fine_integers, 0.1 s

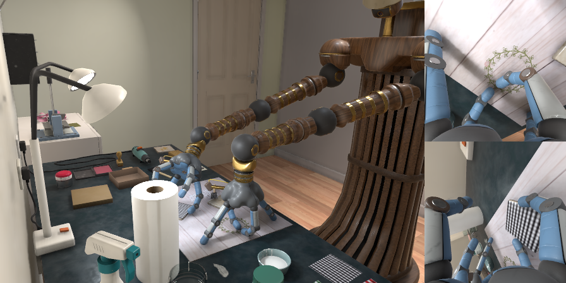R 1061 26 67, 62 53 -58, -77 27 -58, 137, tips 0 -78 179, 79 0 179, 0 78 179, -78 0 179. L 899 216 3, 0 0 -100, 8 -100 0, 13, tips 0 15 163, 137 0 165, 0 -17 163, -137 0 165. Camera 1395 972 568, -44 -85 -28, -89 45 2
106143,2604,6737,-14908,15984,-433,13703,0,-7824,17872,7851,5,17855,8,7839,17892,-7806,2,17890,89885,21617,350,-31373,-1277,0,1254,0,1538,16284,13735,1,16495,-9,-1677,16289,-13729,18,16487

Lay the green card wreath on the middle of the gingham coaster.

106182,2626,6624,-14877,15989,-435,13303,0,-7827,17869,7552,508,17835,408,7369,17914,-7869,2,17843,89859,21645,242,-31372,-1272,8,0,0,1243,16067,13079,1,16999,1,-1092,15903,-13025,18,16989
